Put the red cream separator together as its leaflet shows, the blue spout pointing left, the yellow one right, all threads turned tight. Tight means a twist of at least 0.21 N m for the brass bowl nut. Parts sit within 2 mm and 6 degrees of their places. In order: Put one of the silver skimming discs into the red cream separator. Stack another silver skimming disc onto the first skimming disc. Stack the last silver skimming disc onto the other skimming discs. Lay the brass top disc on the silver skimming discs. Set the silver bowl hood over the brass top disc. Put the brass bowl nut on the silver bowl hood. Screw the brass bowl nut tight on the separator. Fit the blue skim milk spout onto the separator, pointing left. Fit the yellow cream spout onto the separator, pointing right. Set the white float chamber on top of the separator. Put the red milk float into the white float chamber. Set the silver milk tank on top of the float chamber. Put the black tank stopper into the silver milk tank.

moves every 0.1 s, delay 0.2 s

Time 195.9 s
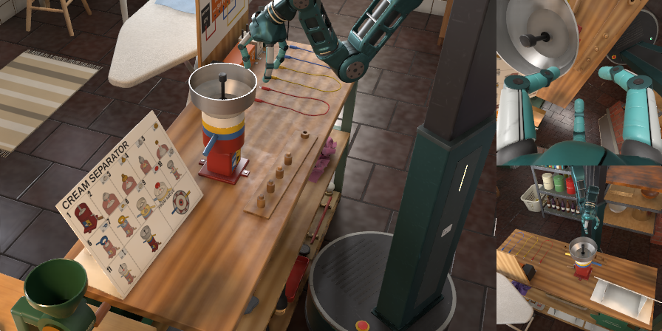C541 R510726609491600499593508463070t500457652i538522652m462522652e567724615

hold
hold
hold
hold
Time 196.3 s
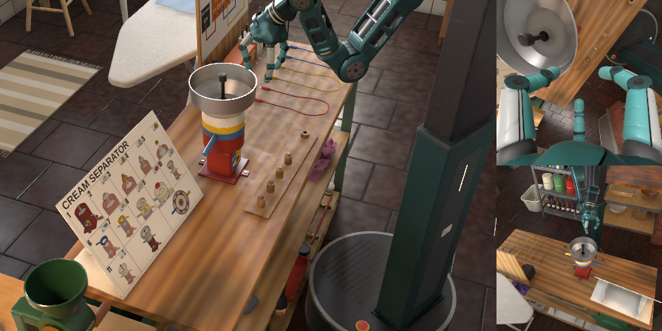C541 R511726609492600499593507463070t500457652i538522652m462522652e567724615

hold
hold
hold
hold
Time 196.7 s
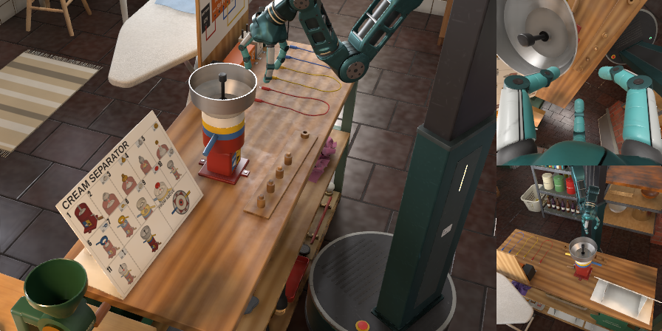C541 R510726609492600499593507463070t500457652i538522652m462522652e567724615

done
